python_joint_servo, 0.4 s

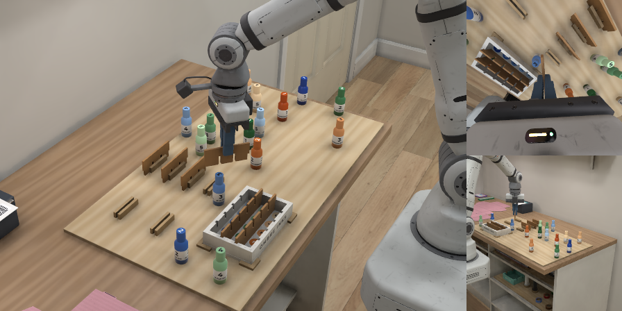R joints -20 16 111 0 53 -32, 496 160 131, 0 0 -100, 79 -61 0, 3. Torso joints 405. Camera -103 1093 894, 43 -69 -58, -84 -55 3
arm.servo_j([-0.350, 0.281, 1.942, 0.002, 0.917, -0.565])
arm.gripper.move(0.003)
torso.move(0.405)

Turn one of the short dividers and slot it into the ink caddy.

arm.servo_j([-0.394, 0.207, 2.026, 0.009, 0.915, -0.215])
arm.gripper.move(0.000)
